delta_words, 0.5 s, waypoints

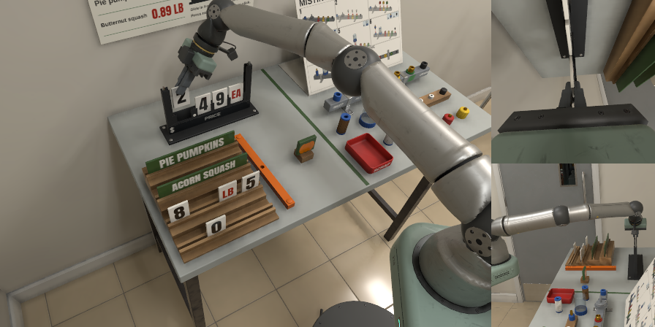R -153 651 791, -51 82 -27, 48 1 -88, 4. Camera 807, 3 77 64, 100 -4 0

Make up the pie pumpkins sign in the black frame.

R down 11 near 1 tipaway 0 close 4
